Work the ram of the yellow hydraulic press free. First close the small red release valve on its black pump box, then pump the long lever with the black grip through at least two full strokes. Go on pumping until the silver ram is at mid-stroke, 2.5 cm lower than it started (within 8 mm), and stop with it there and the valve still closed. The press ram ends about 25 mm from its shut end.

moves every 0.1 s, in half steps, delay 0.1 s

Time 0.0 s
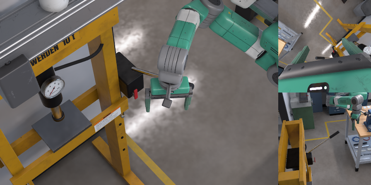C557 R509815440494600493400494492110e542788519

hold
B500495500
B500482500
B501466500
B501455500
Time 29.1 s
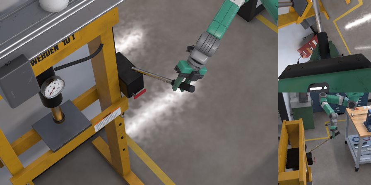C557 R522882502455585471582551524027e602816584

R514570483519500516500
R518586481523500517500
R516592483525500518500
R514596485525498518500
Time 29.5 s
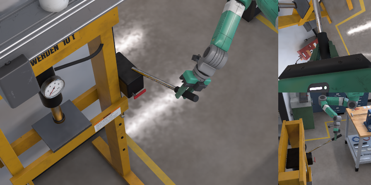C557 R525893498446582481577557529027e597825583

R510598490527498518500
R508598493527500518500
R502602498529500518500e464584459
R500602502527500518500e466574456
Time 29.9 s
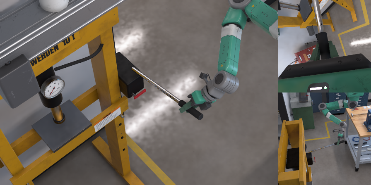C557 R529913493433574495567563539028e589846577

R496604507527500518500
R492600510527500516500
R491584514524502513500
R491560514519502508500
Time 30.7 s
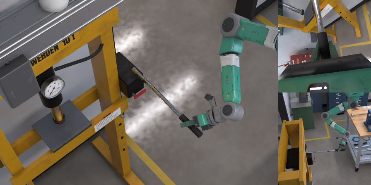C557 R530936492422562509556564552027e584865566

R492416510482500480500e510420541
R489416514479500481500e518416541
R486416519479500481500e526412540
R481416522479500481500
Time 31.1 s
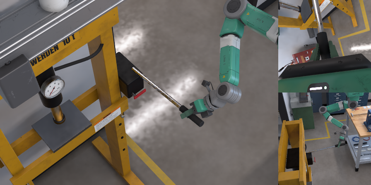C557 R529917493432574498566562542028e587848575

R478416528478500481500
R475418531478500481500
R472418537478500481500
R469424538479502481500
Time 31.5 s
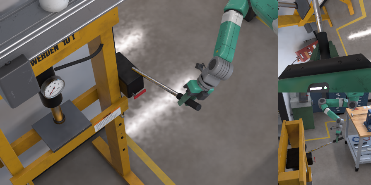C557 R527897496445582483575558532028e594828582

R472438537483502484500
R475456531488502489500
R483482521495502495500
R489498514
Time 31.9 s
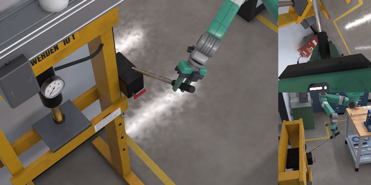C557 R522882502455585471582552524027e602813584

hold
hold
R494508509502502502539
hold
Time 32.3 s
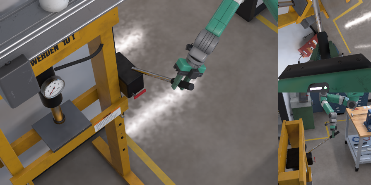C557 R521881502456585471583551523027e602813584

R494506507500500500500
hold
hold
hold
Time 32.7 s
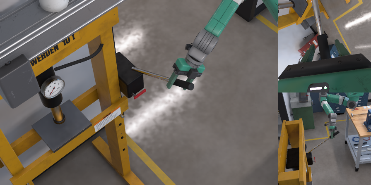C557 R521882503455585471583551523066e602813584

R503492503
R511480506
R517466514
R524454522
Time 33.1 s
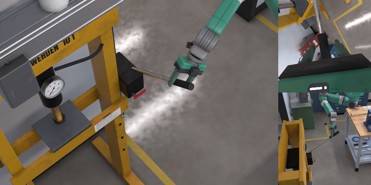C557 R522879504455585471583551523066e604812585

R528446533502502500500e554460505
R528440541504502501500e564458506
R525440546504502501500e567466504
R521448545504502501500e562478505
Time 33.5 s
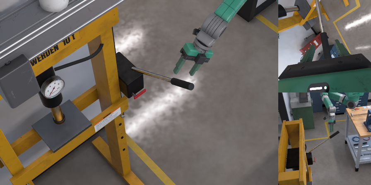C557 R528866512454585474582552523066e615804586

R515460542504502501500e551484503
R510470537504502501500
R505482526
R502492511
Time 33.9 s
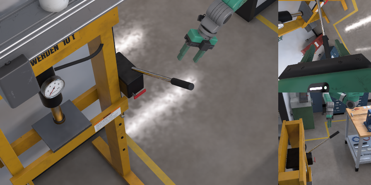C557 R531858521453585477582552523066e626800586

R500498502
hold
hold
hold
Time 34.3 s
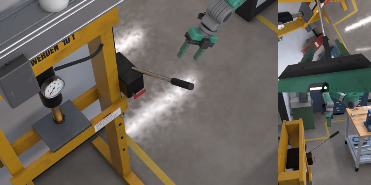C557 R531858521453585477582552523066e628801587

hold
hold
hold
hold
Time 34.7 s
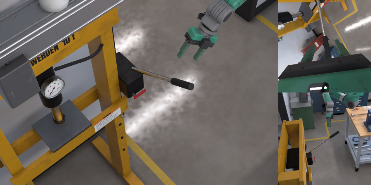C557 R531858521453585477582552523066e628801587

done
